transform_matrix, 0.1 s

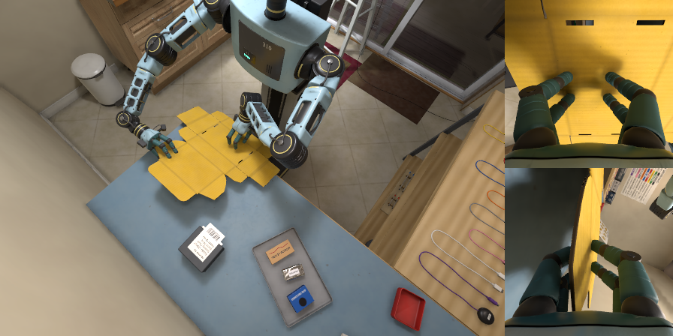R 546 -76 102, -9 97 -21, -39 16 91, 0, tips 19 -4 130, 19 9 130, -19 8 130, -19 -4 131. L 293 45 19, 39 0 -92, 92 0 39, 44, tips 18 30 131, 19 -30 131, -19 -29 131, -19 30 131. Base. Camera 656 412 963, -31 -23 -93, -66 75 3
right matrix: -0.918 -0.387 -0.087 0.546 -0.160 0.159 0.974 -0.076 -0.364 0.908 -0.208 0.102; gripper: 0.000; thumb: 0.019 -0.004 0.130; index: 0.019 0.009 0.130; middle: -0.019 0.008 0.130; ring: -0.019 -0.004 0.131
left matrix: -0.003 0.922 0.387 0.293 1.000 0.001 0.003 0.045 0.002 0.387 -0.922 0.019; gripper: 0.044; thumb: 0.018 0.030 0.131; index: 0.019 -0.030 0.131; middle: -0.019 -0.029 0.131; ring: -0.019 0.030 0.131
base: 0.000 0.000 0.000

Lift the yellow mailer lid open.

right matrix: -0.856 -0.515 -0.056 0.541 -0.160 0.160 0.974 -0.077 -0.492 0.842 -0.219 0.110; thumb: 0.019 0.021 0.112; index: 0.019 -0.029 0.100; middle: -0.019 -0.028 0.101; ring: -0.019 0.035 0.097
left matrix: -0.020 0.964 0.266 0.295 1.000 0.018 0.008 0.046 0.003 0.266 -0.964 0.013; gripper: 0.045; thumb: 0.019 0.030 0.132; index: 0.019 -0.031 0.132; middle: -0.019 -0.030 0.132; ring: -0.019 0.030 0.132
